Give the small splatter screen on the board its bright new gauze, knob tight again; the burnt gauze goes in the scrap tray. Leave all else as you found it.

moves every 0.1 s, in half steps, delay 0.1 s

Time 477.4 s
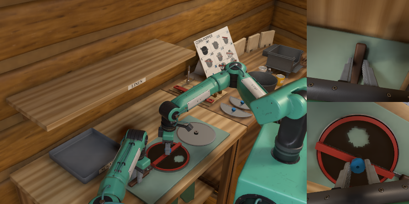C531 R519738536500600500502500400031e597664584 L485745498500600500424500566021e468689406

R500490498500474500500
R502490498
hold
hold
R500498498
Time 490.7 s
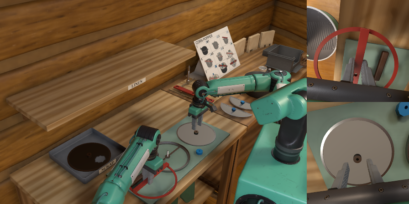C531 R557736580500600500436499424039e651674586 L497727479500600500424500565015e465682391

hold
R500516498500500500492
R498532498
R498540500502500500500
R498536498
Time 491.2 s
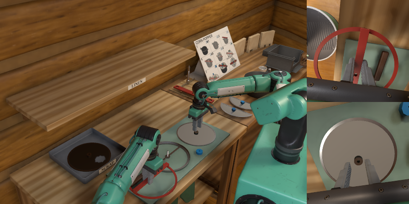C531 R557739580500600499435500424031e650674586 L497727479500600500424500565015e465682391

R498522498e488498503
R500508498500500500482e492494501
hold
R502500496
hold
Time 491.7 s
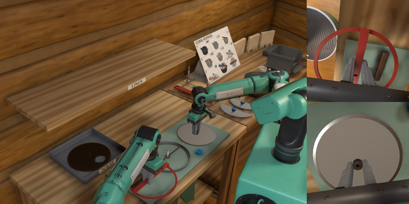C531 R557745581500600500435500424021e649674586 L497728479500600500424500566015e465682391

R502498496
R502486496500500500490
R498470496
R491442487
R478428472
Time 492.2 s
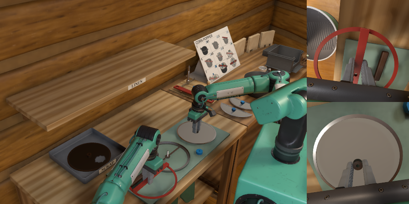C531 R557741580500600500435500424021e649674586 L497727479500600500424500565015e465682391

R455442444
R433470420e415472513
R420492407
R418496405
R420498403
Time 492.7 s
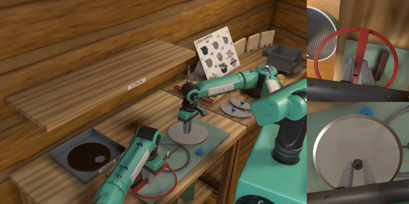C531 R542732563501600501435501424021e634668588 L497727479500600500424500565015e465682391

R422498405
R427498411e391484488
R435500420e399486483
R449500439e421492483
R467504459e447502487
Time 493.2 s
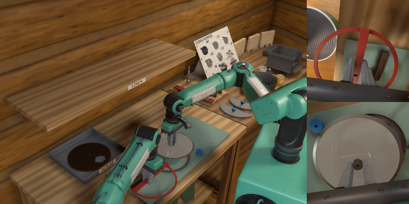C531 R523732540501600500435501424021e605664586 L497727479500600500424500566015e465681392

R484510477e472502494
R493516487
hold
R500502498
hold
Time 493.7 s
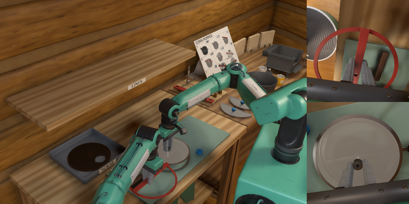C531 R519735536500600500435500424021e597665584 L497727479500600500424500565015e465682391

hold
R500500498
R500502500
R500504500
R500506500
R500510498500498502500
R502510498
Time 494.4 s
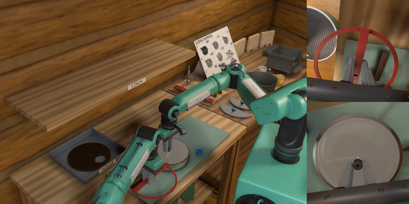C531 R519736536500600500435500424021e597665584 L497727479500600500424500565015e465682391

R502510498500500500500
R502510498
R500510498
R500508498
R502508498
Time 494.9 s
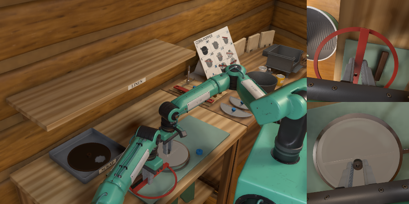C531 R519739536500600500435500424021e597667585 L497727479500600500424500565015e465682391

R502510498
R502510498
R500510498
R500508498
R502508498
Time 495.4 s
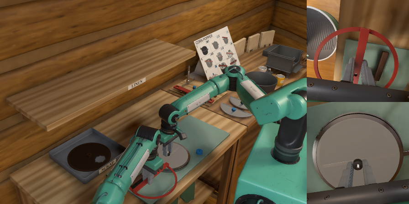C531 R519743536500600500435500424021e597669585 L497727479500600500424500565015e465682391

R502506498
hold
hold
R500500498500500500513
hold
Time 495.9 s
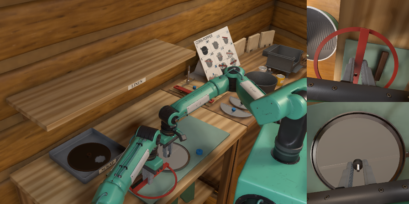C531 R519744536500600500435500424021e597669585 L497727479500600500424500565015e465682391

hold
hold
R502494498
R502484498
R502468498500500502512 L502498500
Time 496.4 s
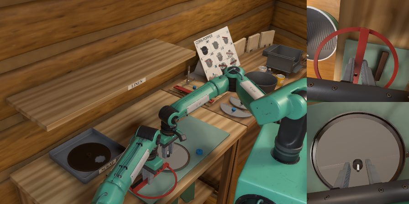C531 R519744536500600500435500424034e597669585 L497727479500600500424500565015e465682391

R512444499500498500500 L503500512
R530432503500492500500 L507500531
R562452507500468500500e557484511 L513504563
R593484512500444500500e585496515 L518506592
R613502518500434500500 L522508614
